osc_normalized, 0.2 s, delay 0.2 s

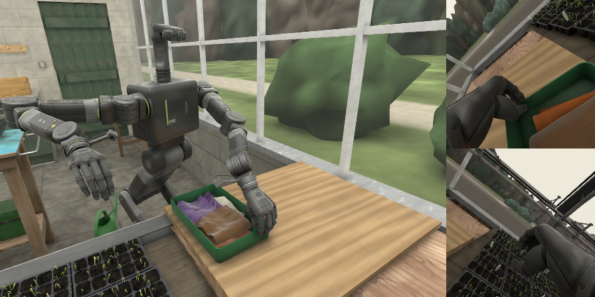R 384 -533 1058, 56 -12 -82, 80 -19 57, 30, tips 15 24 124, 21 69 126, 4 69 126, -12 70 122, -27 72 109. L 609 -187 823, 7 -2 -100, -94 32 -7, 0, tips 15 -40 124, 21 -54 125, 4 -55 124, -13 -55 121, -28 -54 109. Base. Camera 963 -796 1379, -58 73 -36, 79 61 -4

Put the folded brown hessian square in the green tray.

[0.000, 0.000, 0.000, 0.000, 0.000, 0.000, 0.38, 0.000, 0.000, 0.000, 0.000, 0.000, 0.000, 0.000, 0.000, 0.000, 0.000, 0.000, 0.000, 0.000, 0.000, 0.000, -0.030, -0.006, -0.002, 0.000, 0.001, -0.015, 1.00, 0.000, 0.000, 0.000, 0.000, 0.000, 0.000, 0.000, 0.000, 0.000, 0.000, 0.000, 0.000, 0.000, 0.000, 0.000, 0.000, 0.000, 0.000]
